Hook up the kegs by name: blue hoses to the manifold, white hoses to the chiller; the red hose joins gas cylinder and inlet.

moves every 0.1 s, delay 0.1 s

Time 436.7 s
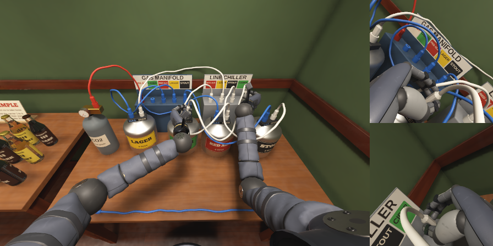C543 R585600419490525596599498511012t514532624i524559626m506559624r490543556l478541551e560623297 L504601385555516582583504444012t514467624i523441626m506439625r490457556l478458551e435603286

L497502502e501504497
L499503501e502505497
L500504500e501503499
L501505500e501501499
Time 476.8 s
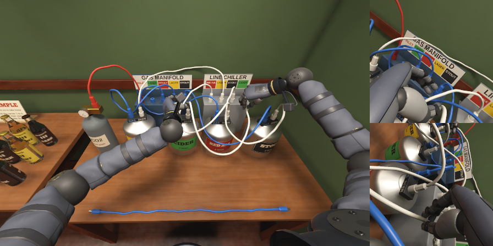C543 R573597384503590543403493521004t516535626i526552626m508554627r490543555l478542551e619580293 L498585377556535576577513437023t515472624i524434625m507434625r490460566l479461560e424595288

R490491472501502509500e521481470 L485491483496504508500e478489498
R491493474501502508500e516486473 L485494485496504507500e479490496
R492493473501502507500e508507475 L485496485496503507500e480491495
R494494472500502507500e501525477 L485498485496503507500e481491495
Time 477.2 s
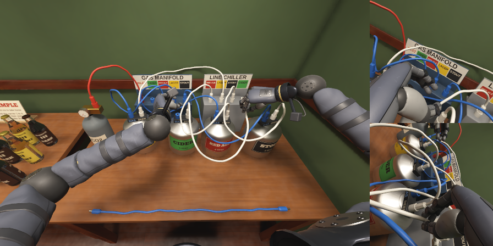C543 R568593372492589545405479524004t516535626i526552626m508554627r490543555l478542551e629574280 L491582370555546570571518432023t515472624i524434625m507434625r490460566l479461560e414589287

R496494470500503507500 L484500484496504508500e480492493
R498493465501504507500 L481501481496504509500e477490491
R499493458500506508500 L477503479495504511500e474488489
R501494455499507508500 L475505478494505511500e472488486
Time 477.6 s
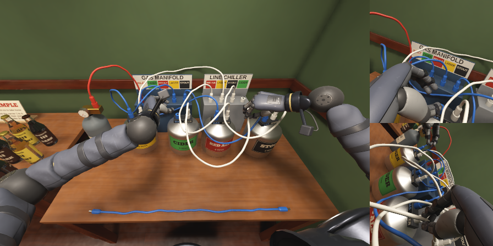C543 R566590357485587547409469529004t516535626i526552626m508554627r490543555l478542551e628587269 L483582362552557564565523427023t515472624i524434625m507434625r490460566l479461560e405585283

R502497454499507507500 L475508479494505511500e473489484
R504501455498507506500 L474509481494505511500e474489483
R507505457497508505500 L474511483494505512500e475489482
R509512459497508504500 L474513485494505512500e477489482
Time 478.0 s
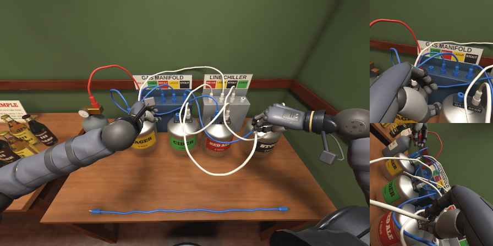C543 R567589337481586548417460539004t516535626i526552626m508554627r490543555l478542551e622603252 L472586353545571554555526420023t515472624i524434625m507434625r490460566l479461560e393580277

R511520463497509504500e475520449 L474513486494505511500e478490481
R513528470496510504500e473515448 L475514486494505511500e480491480
R515533477495510503500 L475516487494505511500e482490481
R516537484494510502500 L475517489494505511500
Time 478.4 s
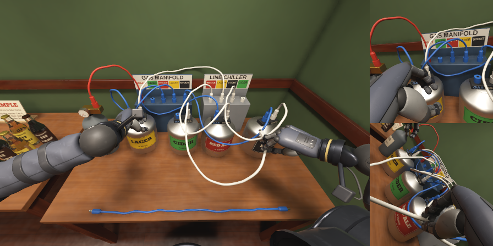C543 R573599322483587546426457553004t516535626i526552626m508554627r490543555l478542551e611613230 L460593346535582544544527414023t515472624i524434625m507434625r490460566l479461560e383576269

R515539489494510501500 L474518490495505511500
R514540494493511500500 L475519491495505512500
R513540496493512500500 L475519491494505512500
R512539498493512500500 L476519491494505511500
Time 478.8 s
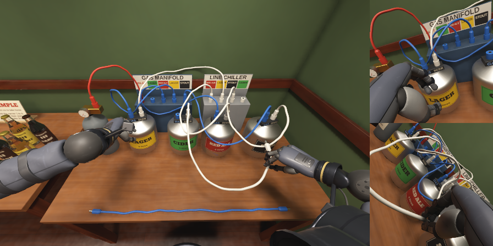C543 R579614318487590541435461566004t516535626i526552626m508554627r490543555l478542551e599616215 L450601341525590536534527410023t515472624i524434625m507434625r490460566l479461560e377573260

R511539500492512499500 L476521491494505511500
R510538502492512498500 L477522492494505511500
R508537502492513498500e483509500 L478522492494505511500e493494489
R507536503491513498500e487508501 L478523492494505512500
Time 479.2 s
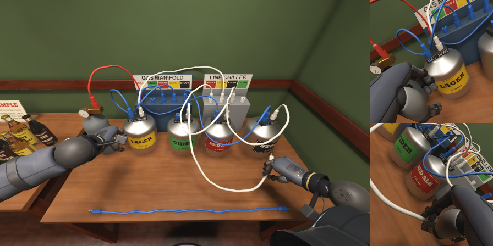C543 R585634318496595531450472582004t516535626i526553626m508554627r490543555l478542551e591618211 L438611337510596525521522405023t515472624i524434625m507434625r490460566l479461560e373572253

R505535503491513498500e494504502 L478523492495505512500
R504535503491512497500e501501502 L479523491495505511500
R503534503491512497500e497505506 L479524491494504511500
R502532504491512497500e494508509 L479524492494504511500
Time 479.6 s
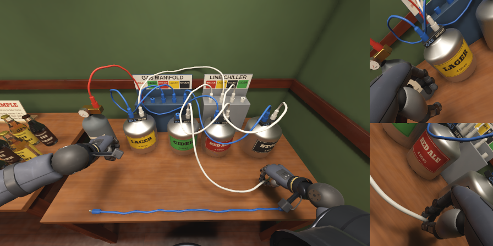C543 R587650318504598517466485593004t516535626i526553626m508554627r490543555l478542551e588620211 L428621333494598517510517402023t515472624i524434625m507434625r490460566l479461560e371570249

R501531504491512497500e497507510 L480524492494505511500
R500528504492511497500e496507510 L483521493495505510500
R500523503494508498500 L487517494496503508500
R500516502497504499500 L491512495498502505500
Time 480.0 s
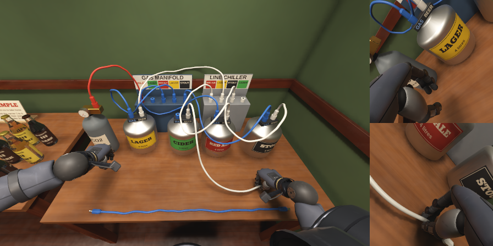C543 R588663320510599503483498598004t516535626i526553626m508554627r490543555l478542551e586624215 L419631329480598509501510400023t515472624i524434625m507434625r490460566l479461560e370571246

R500511500e502500501 L494507497499501503500
R500505500e506497499
hold
hold
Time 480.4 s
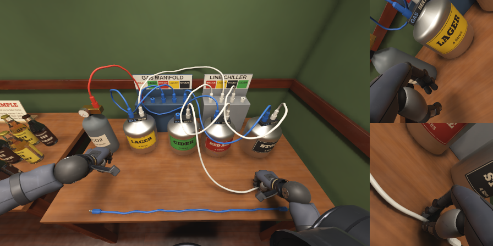C543 R588667320510599502485500599004t516535626i526553626m508554627r490543555l478542551e586624217 L417634328476597508499508400023t515472624i524434625m507434625r490460566l479461560e370571246

hold
hold
L500500500
hold
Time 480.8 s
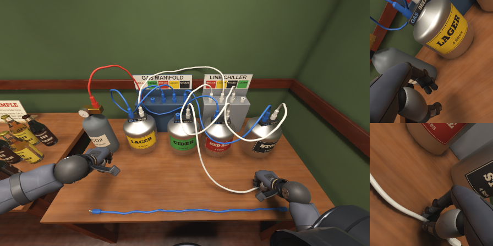C543 R588667320510599502485500599004t516535626i526553626m508554627r490543555l478542551e586624217 L417634328476597508500508400023t515472624i524434625m507434625r490460566l479461560e370571246

hold
hold
hold
Rt501527490r500501500
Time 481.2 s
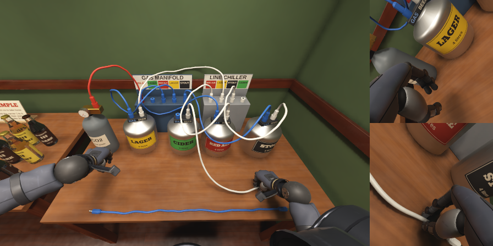C543 R588667320510599502485500599004t516535626i526553626m508554627r490543555l478542551e586624217 L417634328476597508500508400023t515472624i524434625m507434625r490460566l479461560e370571245

Rt500518493i497493497m498495495r500499502l500499501
Rt499503497i499505499m498505498r500498506l501498505
Rt499494498i500512499m499511499r500497507l501497506
Rt499492499i499512499m499511500r500499507l501499506
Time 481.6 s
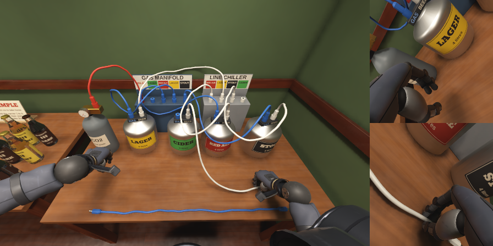C543 R588667320510599502485500599006t516535625i525556626m506557625r490541560l479540554e586624217 L417634328476597508500508400023t515472624i524434625m507434625r490460566l479461560e370571246

Rt499491500i498510499
Rt500496500i499503500r500500502l500500502
Rt500499500r500500502l500500501
Rm501499500l500500501
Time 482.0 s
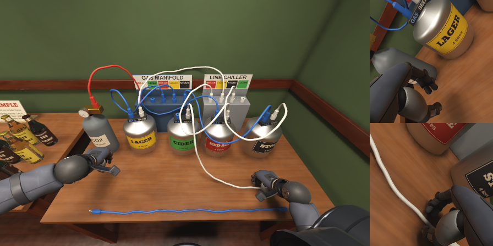C543 R588667320510599502485500599025t515527624i524567625m506566625r490540565l479539559e586624217 L417634328476597508500508400023t515472624i524434625m507434625r490460566l479461560e370571246

hold
R500497500t500501500
R501491500501500499500
R504485499502500498500
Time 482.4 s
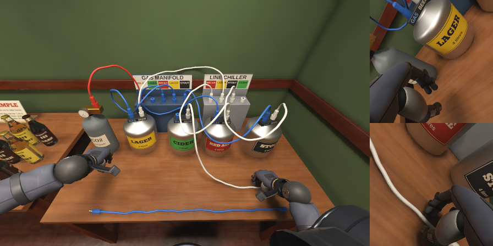C543 R588666320510599502485500599023t515528624i524566625m507565625r490540566l479539560e586624217 L417634328476597508500508400023t515472624i524434625m507434625r490460566l479461560e370571245

R511477498503501496500
R519474497503501495500
R528479496504501495500
R534488495504501495500
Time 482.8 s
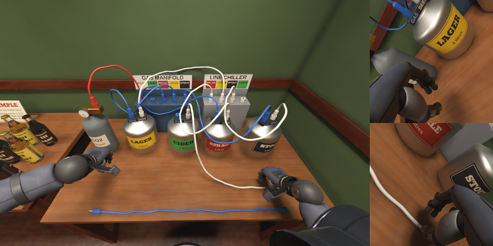C543 R594656319516598506486496599023t515528624i524566625m507565625r490540566l479539560e589622215 L417634328476597508500508400023t515472624i524434625m507434625r490460566l479461560e370571246

R535495495503501495500
R531498496503500496500
R522500497
R513501498
